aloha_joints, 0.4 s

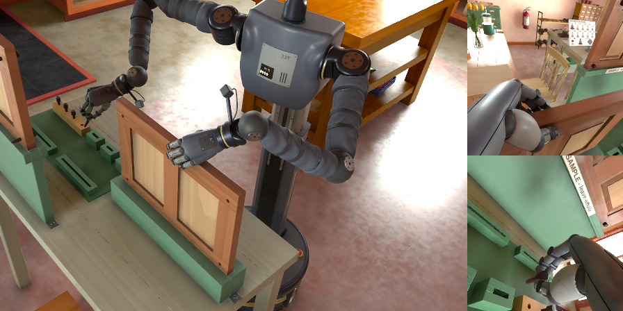R joints 58 95 -98 121 1 -62 92, 404 -546 138, 12 -43 -89, 87 -39 30, 8, tips 16 35 124, 24 57 125, 6 59 125, -10 43 56, -22 42 51. L joints 62 19 -41 90 69 -67 45, 599 -40 379, -20 -68 -70, -94 33 -6, 18, tips 17 -31 124, 22 -65 126, 5 -63 125, -13 -62 122, -26 -60 109. Torso joints 834. Base. Camera 1399 510 1194, -69 -33 -65, -51 86 10
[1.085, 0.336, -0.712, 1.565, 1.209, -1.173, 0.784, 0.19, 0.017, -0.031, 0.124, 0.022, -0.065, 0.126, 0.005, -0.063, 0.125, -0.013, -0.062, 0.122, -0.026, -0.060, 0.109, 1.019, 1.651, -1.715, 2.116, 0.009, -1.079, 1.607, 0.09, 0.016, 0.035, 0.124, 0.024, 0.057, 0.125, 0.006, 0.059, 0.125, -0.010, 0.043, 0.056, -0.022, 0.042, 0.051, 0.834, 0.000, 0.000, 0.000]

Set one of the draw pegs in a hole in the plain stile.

[1.085, 0.334, -0.716, 1.562, 1.205, -1.174, 0.788, 0.04, 0.020, -0.063, 0.110, 0.021, -0.046, 0.119, 0.005, -0.055, 0.121, -0.012, -0.057, 0.120, -0.026, -0.058, 0.108, 0.960, 1.552, -1.743, 2.210, -0.251, -1.293, 1.507, 0.00, 0.017, 0.047, 0.120, 0.022, 0.051, 0.123, 0.006, 0.053, 0.122, -0.010, 0.043, 0.055, -0.021, 0.042, 0.051, 0.834, 0.000, 0.000, 0.000]
